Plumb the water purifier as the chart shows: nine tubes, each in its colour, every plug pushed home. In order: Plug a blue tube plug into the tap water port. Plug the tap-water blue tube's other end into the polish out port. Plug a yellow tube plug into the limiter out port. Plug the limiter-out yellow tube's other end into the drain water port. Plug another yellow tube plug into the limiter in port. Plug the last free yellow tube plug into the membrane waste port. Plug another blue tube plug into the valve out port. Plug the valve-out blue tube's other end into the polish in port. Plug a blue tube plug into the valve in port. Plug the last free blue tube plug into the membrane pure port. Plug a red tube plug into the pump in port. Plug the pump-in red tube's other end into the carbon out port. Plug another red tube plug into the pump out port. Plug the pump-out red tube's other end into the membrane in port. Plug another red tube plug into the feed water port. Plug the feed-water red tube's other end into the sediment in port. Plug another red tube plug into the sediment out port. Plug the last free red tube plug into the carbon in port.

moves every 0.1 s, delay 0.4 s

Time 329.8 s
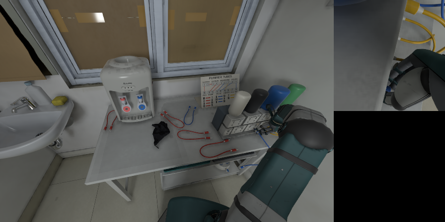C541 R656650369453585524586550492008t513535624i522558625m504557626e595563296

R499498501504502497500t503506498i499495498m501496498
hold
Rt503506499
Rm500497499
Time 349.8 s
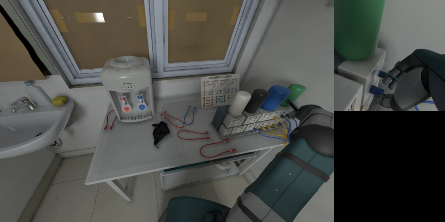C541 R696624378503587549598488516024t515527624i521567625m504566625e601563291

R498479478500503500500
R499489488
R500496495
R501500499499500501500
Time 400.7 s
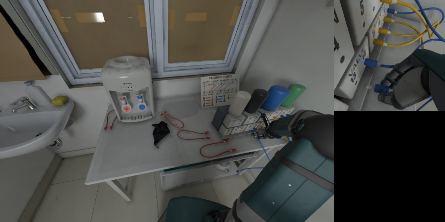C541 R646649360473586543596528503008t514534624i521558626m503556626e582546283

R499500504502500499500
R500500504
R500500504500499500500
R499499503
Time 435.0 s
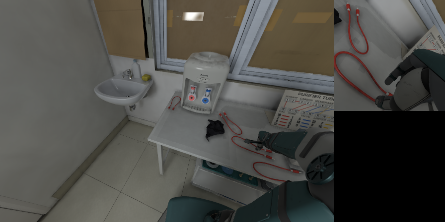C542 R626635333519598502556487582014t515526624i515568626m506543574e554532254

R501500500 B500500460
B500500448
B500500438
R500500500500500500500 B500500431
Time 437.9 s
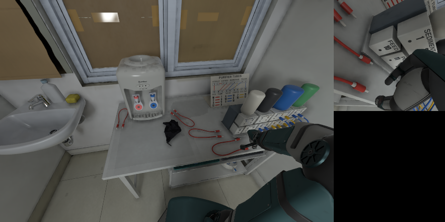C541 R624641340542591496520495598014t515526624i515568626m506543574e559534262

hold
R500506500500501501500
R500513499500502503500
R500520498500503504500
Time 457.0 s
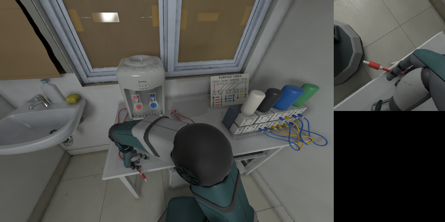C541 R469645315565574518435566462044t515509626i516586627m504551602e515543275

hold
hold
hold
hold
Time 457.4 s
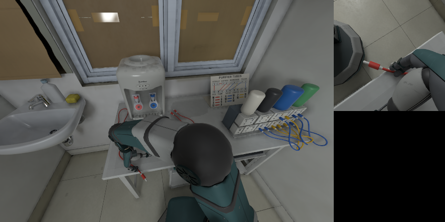C541 R469645315565574518435566462096t515489623i521606624m503602625e515543275

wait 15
R498499498t500508501i500496501m500495500
R497499496500499500500t500518501i500488501m500488500
R496499493i500486501m500488500
R495498491500499500500t500514500i501489500m500488500
R494498491500499500500t500514500i501489500m500488500
R494500491500499500500t500515500i500489500m500488500
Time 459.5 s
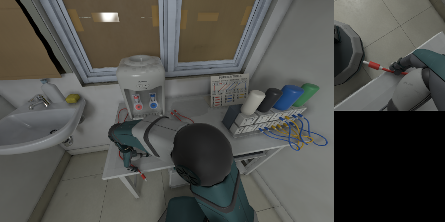C541 R469645314565574518435566462096t515490623i521604625m504605625e515543275

R495501491500499500500t500513500i500489500m500488500
R497502491500499500500t500509500i500488500m500488500
R498504491t500501500i500489500m500489500
R498505491500499500500t500501500i500494500m500495500
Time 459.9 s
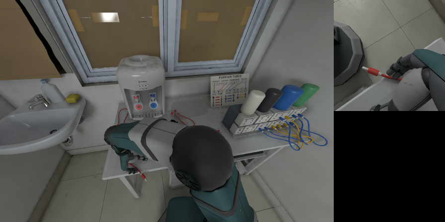C541 R467644311564574519436566461063t515510624i521588626m504588625e515543273

R499506491t500502500i500496500m500496500
R500506491t500505499i500495499
R501507491500500500500t500502500i500499500
R501508492t500506499i500495499m500497499
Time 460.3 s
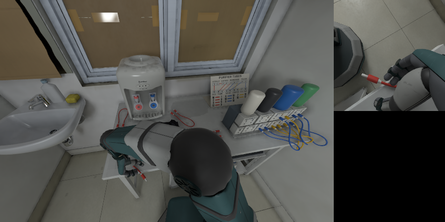C541 R465645307564574520436566460036t515523624i521573626m504573625e514543272

R502510493500500500500t500499501i500502500m501500500
R503512494m500501500
R505515500500502500500
R507516505500503500500
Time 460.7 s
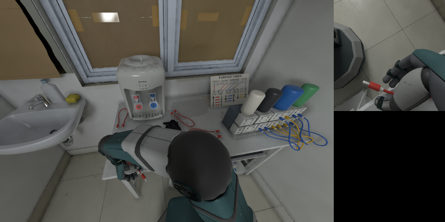C541 R465648303564574521437566460028t515525624i521568625m504569625e513543271

R507514508500503500500
R505510507500503500500
R503505504
hold
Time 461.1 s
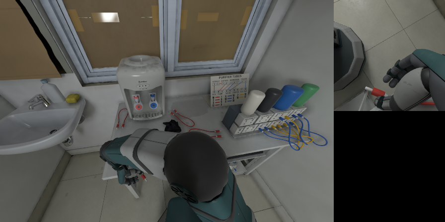C541 R466653301565573520437567461030t515525625i521569625m504570625e512544271

hold
R500500500
hold
R500501500500499500500
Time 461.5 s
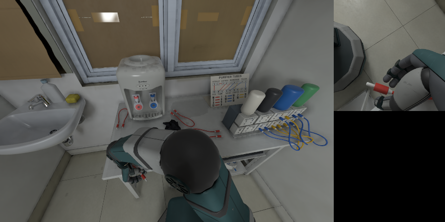C542 R468658303566573518435567463030t515524625i521569625m504570625e510545273

R501502500500497500500t500506500i500496500m500496500
R501502500
Rt500506500i500496500m500495500
R500500500500500500500t500505500i500495500m500495500
R500500500t500505500m500495500
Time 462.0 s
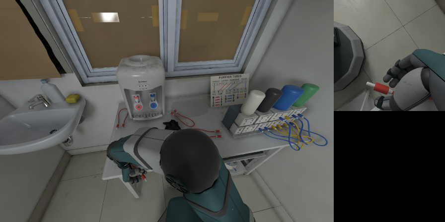C541 R468658304565573518436567462030t515525625i521569625m504570625e510545273

Rt500505500i500495500m500495500
Rt500505500i500495500m500495500
Rt500501500i500499500m500495500
Ri500501500m500495500
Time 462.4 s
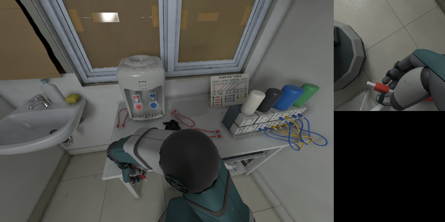C541 R468659304565573519436567461016t515532625i521563625m504563625e510545273

Rt500506498i500497499m500500499
Rt500511497i500493499m500500499
Rt500509498i500495499
Rt500507498m500498499
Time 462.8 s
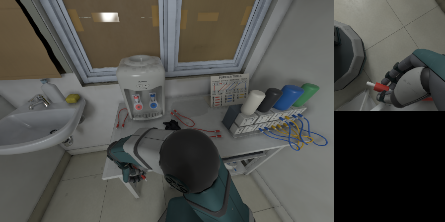C541 R468659304565573519436567461011t515534625i521561626m504558626e510545273

Ri499495498
hold
hold
hold
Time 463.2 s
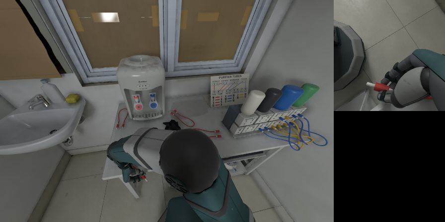C541 R468659304565573519436567461010t515536625i522561626m504559625e510545273

hold
hold
Rt501508498
hold
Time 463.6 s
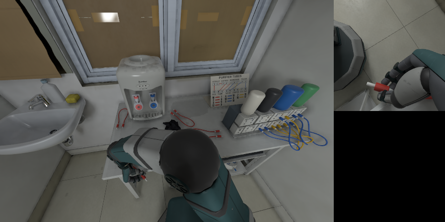C541 R468659304565573519436567461010t515535625i521561626m504559625e510545273

hold
Ri500494498
R500498500t502509497i500493498m501497499
R501487497500499500500t502514495i499490497m501496498
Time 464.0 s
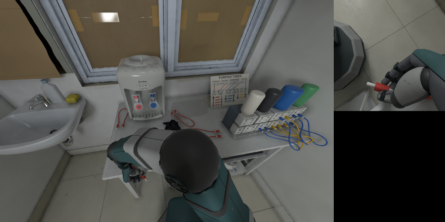C541 R468659304565573519436567461009t515535625i521561626m504559625e510545273

R501473494t502515495m500495498
R502457492i499489496m500495498
R501446492500501500500t502515495
R500442494500503499500t502516495i499488496
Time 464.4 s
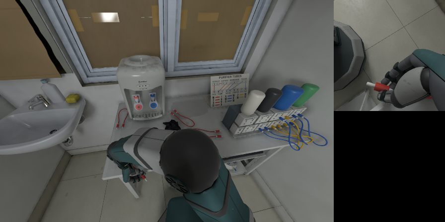C542 R468658303565573519436567461009t515536625i522560626m504559625e510545273

R499441496500506498500
R498441498501508498500
R498441498501508499500
R498441498501508499500
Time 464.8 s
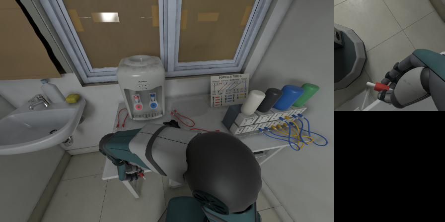C541 R469638300565574520436567462008t515536624i521560626m504559625e519540267

R498441498501509499500
R498441498502509501500
R499441497503508502500
R500440497503508503500
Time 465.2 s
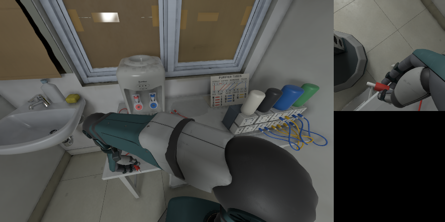C541 R468613299567573514433568469008t515537625i521560626m504559625e527536263

R501441497503508504500
R504441496504509505500
R510445493503511504500
R525463489501516499500
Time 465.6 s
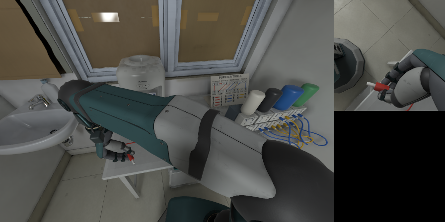C541 R468588298567574508428567480008t515537625i521560626m504559625e531535260

R539486486498520493500
R547508487495521489500
R548523490494522486500
R548531497493525485500
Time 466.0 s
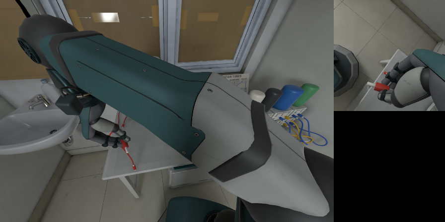C541 R470566296563578504423563492008t515537625i521560626m504559625e534534259

R549532504493528485500
R548531509494531486500
R546530512494533487500t502517494i500488496m500494498
R544527513494534488500
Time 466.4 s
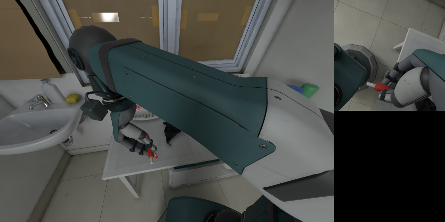C541 R492568289571566475435575513008t515537625i521560626m504559625e545532253

R543523513495535489500
R542518512496535490500
R542515512497535492500
R542511512498535493500
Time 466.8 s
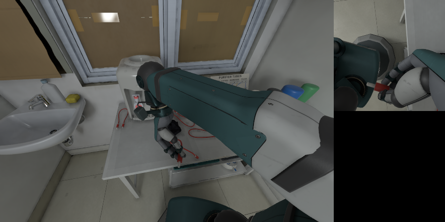C541 R513581293561547436462588529008t514537625i521560626m504559626e550532250

R541507511499535493500
R541503511501535493500
R542501511502535493500
R544498510502535493500
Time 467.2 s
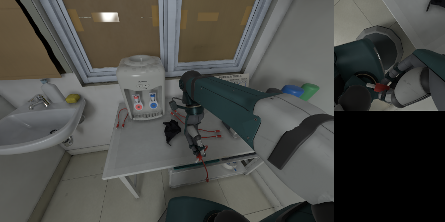C541 R532587298524536410491593535008t514537625i522560626m503559626e549532250

R545497510503535492500
R546497509504535491500
R546496509505534490500
R547495509506534489500
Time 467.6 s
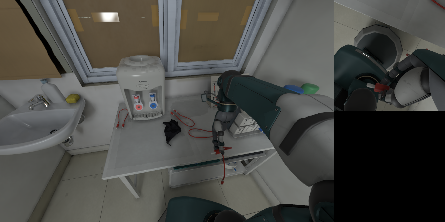C541 R550588302478537410519592533008t514537625i522560626m503559626e549532250

R548495509507533488500
R550496509508532487500
R551497509510532486500
R552501510511529485500
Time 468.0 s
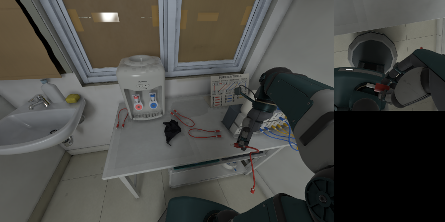C541 R570587306441547434545587522008t514537625i522560626m503559626e550532251

R553505511513526484500
R552510513514522483500
R552515513515518482500
R550521515515514482500
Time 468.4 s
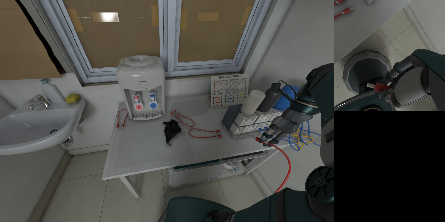C541 R592586310429565474567574504008t514537625i522560626m503559626e551532252

R548526518515513483500
R545531521515511483500
R542536523514509484500
R535541523512506487500
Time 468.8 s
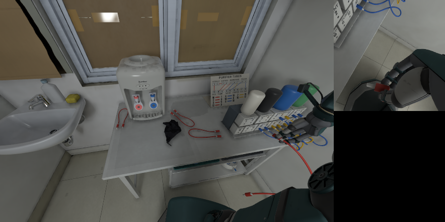C541 R615591316444582509582557495008t514537625i522560626m503559626e552532253

R528545523510504490500
R519548523507502493500
R511550522505499495500
R505552522503498497500
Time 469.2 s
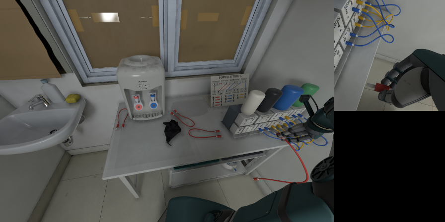C541 R634605327465588533592539492008t514537625i522560626m503559626e555532255

R501550523501497499500
R499545526500495500500
R498538530500494499500
R498529529501495499500
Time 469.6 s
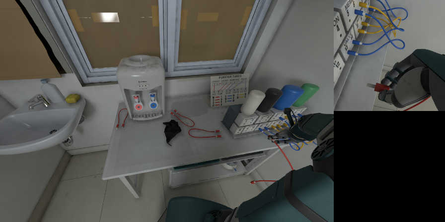C541 R641625337473587541595532494008t514537625i522560626m503559626e563534262

R500521526501496500500
R500515521
R501510515501498500500
R500505507
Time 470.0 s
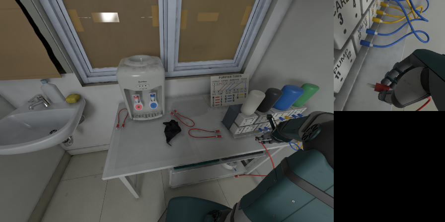C541 R640643348470587538595532501008t514537625i522560626m503559626e574539273

hold
R500500500500500500500
hold
hold
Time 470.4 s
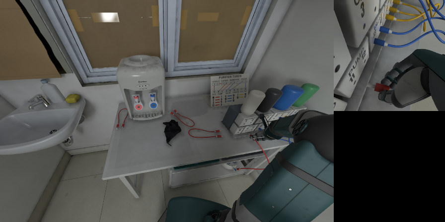C541 R640649356469587538595532504008t514537625i522560626m503559626e579543280

hold
hold
hold
hold
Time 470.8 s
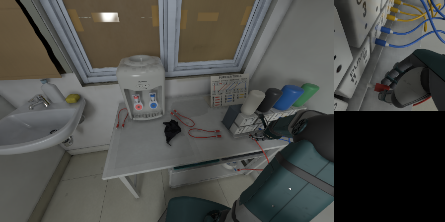C541 R640649356469587538595532505008t514537625i522560626m503559626e579544281

hold
hold
hold
hold
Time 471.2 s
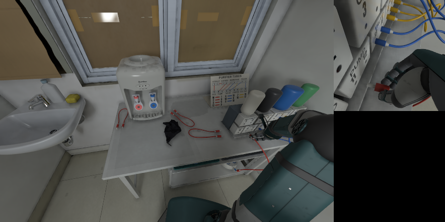C541 R640649356469587538595532505008t514537625i522560626m503559626e579544281

hold
hold
hold
hold
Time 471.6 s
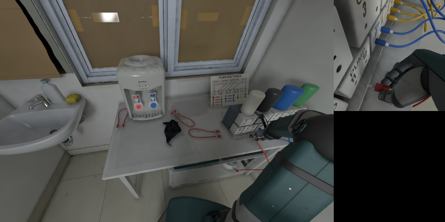C541 R640649356469587538595532505008t514537625i522560626m503559626e579544281

hold
hold
hold
hold
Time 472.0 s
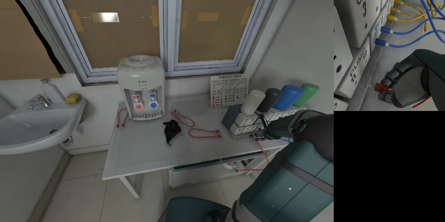C541 R640649356469587538595532505008t514537625i522560626m503559626e579544281

hold
hold
hold
hold
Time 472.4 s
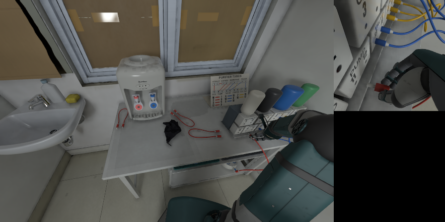C541 R640649356469587538595532505008t514537625i522560626m503559626e579544281

hold
hold
R500500501
R498500504499501502500
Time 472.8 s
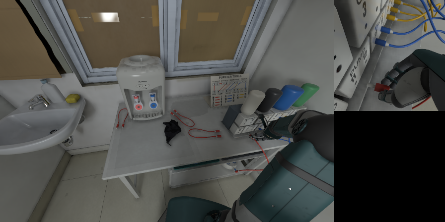C541 R640649356469587538595532505008t514537625i522560626m503559626e579544281

R497500507498503504500
R496500508498503505500
R496500508498503505500
R497500506
R499500505
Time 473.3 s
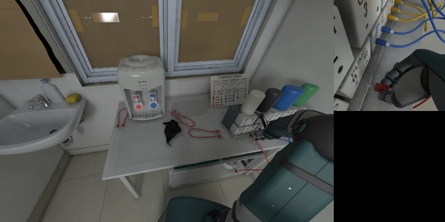C541 R640649357468587538594533504008t514537625i522560626m503559626e579544281

R499500505
R499500505500499500500
hold
hold
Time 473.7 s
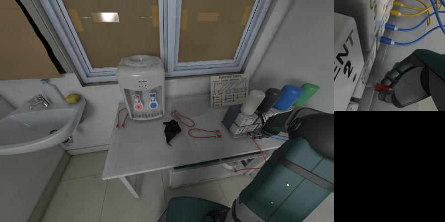C542 R638649360464586537592539499008t514537625i522560626m503559626e580545283

hold
hold
hold
hold
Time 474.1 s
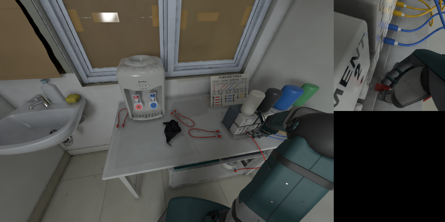C541 R638649362464586537592539500008t514537625i522560626m503559626e580546284

hold
hold
hold
hold
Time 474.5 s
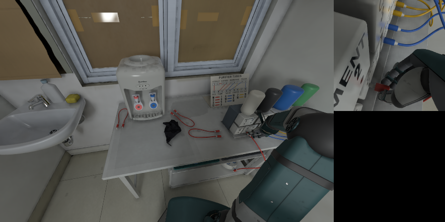C541 R638649362464586537592539500008t514537625i522560626m503559626e580546284

hold
hold
hold
hold
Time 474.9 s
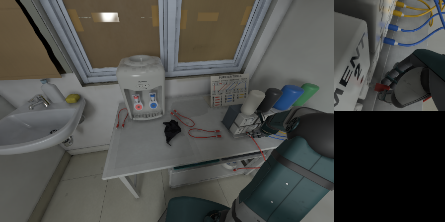C541 R638649362464586537592539500008t514537625i522560626m503559626e580546284

hold
hold
Rt503514496i499490497m501495498
R499500500502501499500t502512496i499491497
R499500500505503497500t502511497i499492498m501496498
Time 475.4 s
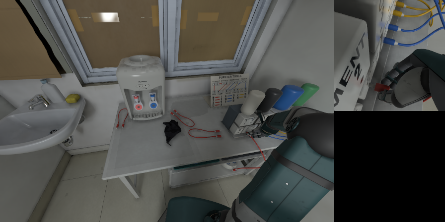C541 R638649362464586537592539500008t514537625i522560626m503559626e580546284

R499500501506503497500t502510497
R499500501506503497500t502509497i499493498
R499499501504502498500
Rt502508498m500496499
Ri500494498m500497499
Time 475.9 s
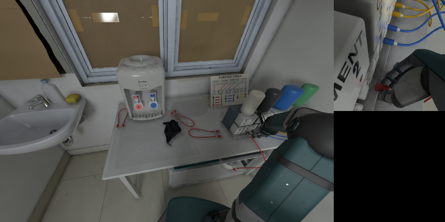C541 R638649362466585540593537500008t514536625i521560626m504559626e579545284

R500500501
Rt502508498
hold
Rt502510497i499493498m500496499
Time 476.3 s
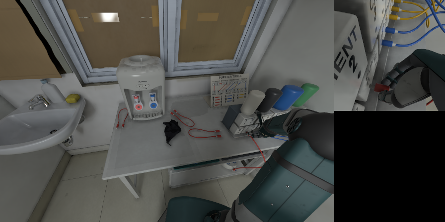C541 R638649362470584546594534499009t514536625i521560626m504559626e578544283

R499499502t503518494i499488496m501494498
R498498503500499500500t504527489i499482493m501491496
R497498505t504527488i499481492m501490495
R496498507500499500500
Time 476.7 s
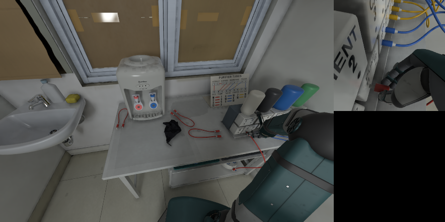C541 R638649362470584546594534499009t514536625i521560626m504559626e578544283

R497499508500498500500
R497499509t504525489i498480492
R497499510m501489495
R497499510
